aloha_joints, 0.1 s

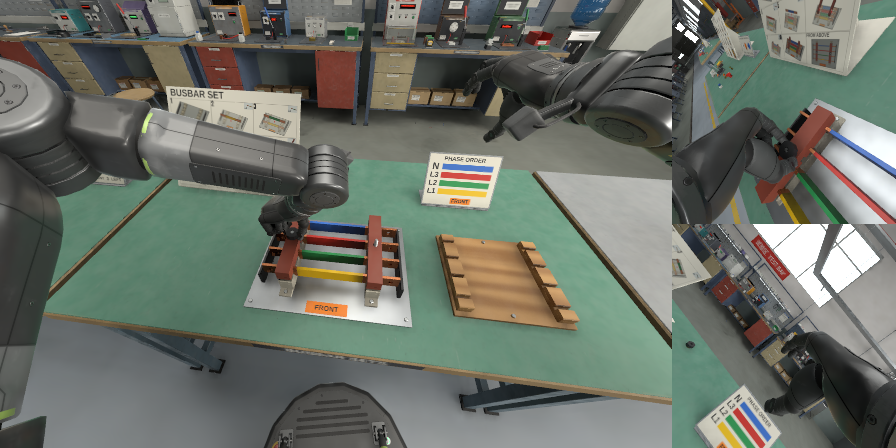R joints 110 74 -78 123 -129 59 -138, 527 -300 321, 63 -10 -77, 76 24 60, 79, tips 15 0 125, 24 94 125, 7 94 125, -10 40 66, -22 39 59. L joints 117 13 -111 104 86 -100 144, 452 71 95, 0 0 -100, -53 -85 0, 12, tips 17 -27 124, 15 -64 125, 7 -44 65, -9 -40 58, -21 -41 52. Torso joints 245. Base. Camera 117 -8 482, 68 -4 -74, -6 -100 0
[2.035, 0.226, -1.929, 1.823, 1.501, -1.753, 2.520, 0.12, 0.017, -0.027, 0.124, 0.015, -0.064, 0.125, 0.007, -0.044, 0.065, -0.009, -0.040, 0.058, -0.021, -0.041, 0.052, 1.925, 1.287, -1.363, 2.146, -2.259, 1.035, -2.403, 0.82, 0.015, 0.000, 0.125, 0.024, 0.094, 0.125, 0.007, 0.094, 0.125, -0.010, 0.040, 0.066, -0.022, 0.039, 0.059, 0.245, 0.000, 0.000, 0.000]

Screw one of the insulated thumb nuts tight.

[2.052, 0.284, -1.933, 1.923, 1.390, -1.666, 2.345, 0.00, 0.019, -0.060, 0.111, 0.022, -0.032, 0.110, 0.007, -0.044, 0.063, -0.009, -0.041, 0.057, -0.021, -0.041, 0.051, 1.926, 1.286, -1.363, 2.145, -2.258, 1.035, -2.405, 0.82, 0.015, 0.000, 0.125, 0.024, 0.094, 0.125, 0.007, 0.094, 0.125, -0.010, 0.040, 0.066, -0.021, 0.039, 0.059, 0.244, 0.000, 0.000, 0.000]
